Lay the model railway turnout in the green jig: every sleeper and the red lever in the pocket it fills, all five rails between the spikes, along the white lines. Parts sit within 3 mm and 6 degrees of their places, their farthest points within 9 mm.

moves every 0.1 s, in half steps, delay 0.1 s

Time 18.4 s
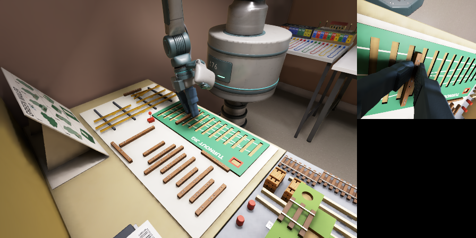C537 R516606398525592471562462432008e500452417

R501458509502500501500
R499474516504500499500
R497494518504500499500
R498506514504500499500
R501508509
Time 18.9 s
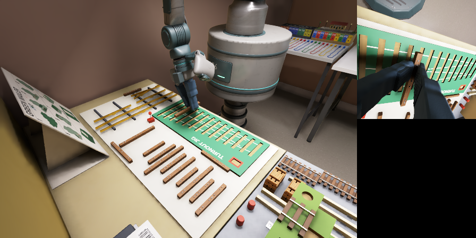C537 R516600400525593473562463431008e503445420

hold
hold
hold
R503510503501498498500
R505520504503496497500
R505522504
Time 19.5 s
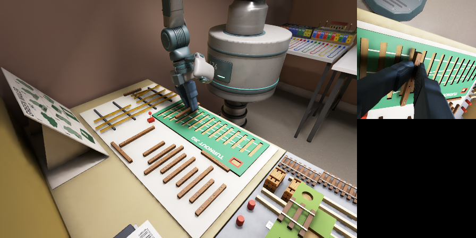C537 R516603401526593475562464431008e502447420

R504516501
R501510503
hold
R499500502
hold
